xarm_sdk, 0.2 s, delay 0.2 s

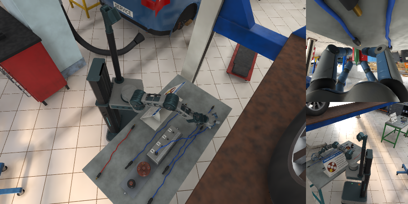R 820 -160 54, 74 27 -61, 17 81 56, 43, tips 0 -31 157, 31 0 157, 0 31 157, -31 0 158. Base. Camera 263 -809 1363, 1 52 -86, 100 6 4
arm.set_servo_cartesian([820.4, -160.3, 54.5, 137.8, 34.0, 141.4])
arm.set_gripper_position(227)
arm.move_thumb(0.0, -30.9, 157.2)
arm.move_index(31.2, 0.0, 157.2)
arm.move_middle(0.0, 30.9, 157.2)
arm.move_ring(-31.0, 0.0, 157.6)
base.move(0.0, 0.0, 0.0)

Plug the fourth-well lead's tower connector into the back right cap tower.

arm.set_servo_cartesian([820.2, -161.0, 36.5, 138.4, 34.2, 141.2])
arm.set_gripper_position(228)
arm.move_thumb(0.0, -30.4, 157.2)
arm.move_index(31.1, 0.0, 157.4)
arm.move_middle(0.0, 30.8, 157.0)
arm.move_ring(-30.8, 0.0, 157.3)
base.move(0.3, 0.0, 0.0)
